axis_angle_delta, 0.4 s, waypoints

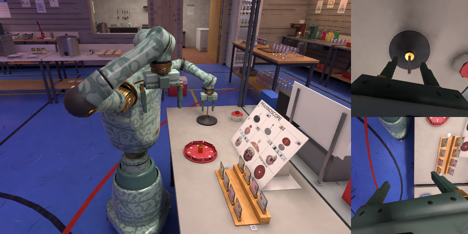R 323 -374 420, 2 0 -100, 85 53 1, 110. L 392 388 91, 0 -1 -100, 94 34 0, 60. Base. Camera 550 -1024 715, -24 87 -44, 96 27 0

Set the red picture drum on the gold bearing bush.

right position: 0.0 0.0 0.0
left position: 0.4 -6.4 5.7; rotation: 0.19 0.97 -0.15 0.2
base: 0.0 0.0 0.0
